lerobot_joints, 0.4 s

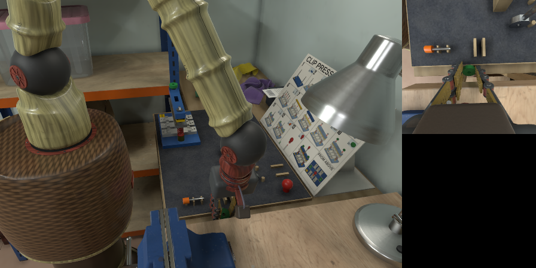R joints 37 17 42 91 20 43 -145, 444 -231 -10, -2 30 -96, 100 5 0, 29. Torso joints 249. Camera 309 -720 551, 13 83 -55, 99 -15 0
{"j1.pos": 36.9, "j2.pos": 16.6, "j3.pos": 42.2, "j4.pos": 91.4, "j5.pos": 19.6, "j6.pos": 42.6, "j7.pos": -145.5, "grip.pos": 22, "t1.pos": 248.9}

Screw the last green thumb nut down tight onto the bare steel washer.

{"j1.pos": 36.5, "j2.pos": 13.7, "j3.pos": 41.4, "j4.pos": 93.2, "j5.pos": 19.1, "j6.pos": 44.3, "j7.pos": -144.3, "grip.pos": 15, "t1.pos": 248.9}
